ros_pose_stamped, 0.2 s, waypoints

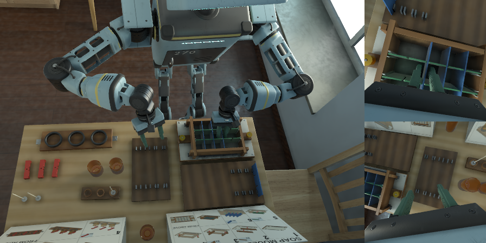R 462 -235 961, 40 15 -91, 35 -94 0, 60. L 438 81 856, 41 -3 -91, -9 -100 0, 20. Base. Camera 861 -299 1914, -43 18 -88, 18 98 11
right_pose: {position: {x: 0.4624, y: -0.2346, z: 0.9612}, orientation: {x: -0.961, y: -0.171, z: -0.213, w: 0.040}}
right_gripper: {position: 0.0604}
left_pose: {position: {x: 0.4377, y: 0.0806, z: 0.8558}, orientation: {x: 0.977, y: -0.043, z: 0.210, w: 0.008}}
left_gripper: {position: 0.0204}
base: {forward: 0.0000, left: 0.0000, turn_left: 0.000}

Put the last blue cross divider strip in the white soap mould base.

right_gripper: {position: 0.0595}
left_pose: {position: {x: 0.4156, y: 0.0865, z: 0.9169}, orientation: {x: 0.977, y: -0.043, z: 0.208, w: 0.008}}
base: {forward: 0.0000, left: 0.0005, turn_left: 0.000}
